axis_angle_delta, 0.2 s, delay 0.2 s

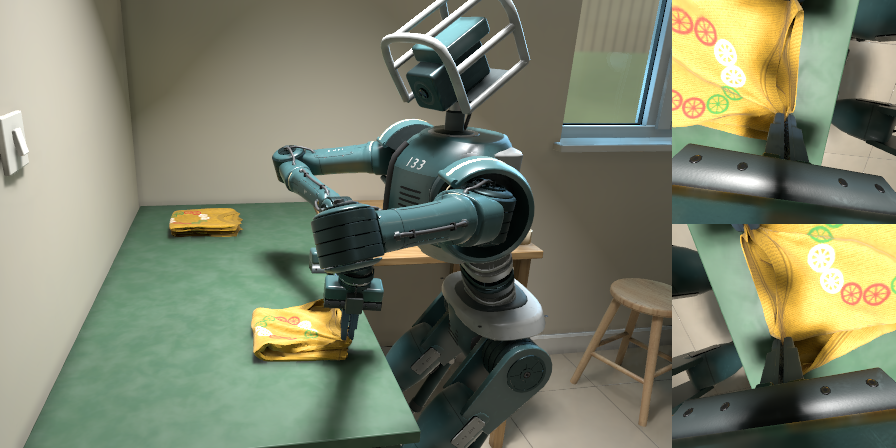R 258 -39 40, 4 13 -99, 100 2 5, 2. L 249 98 40, 6 -14 -99, -99 10 -7, 3. Base. Camera 436 1079 616, -15 -93 -33, -99 15 3

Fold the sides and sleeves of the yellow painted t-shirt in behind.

right position: -0.8 -0.2 0.0; rotation: 0.18 0.82 0.55 0.4; gripper: 0.3
left position: -0.8 -0.2 -0.1; rotation: 0.53 0.85 0.00 0.7; gripper: 0.3
base: 0.0 0.0 0.0
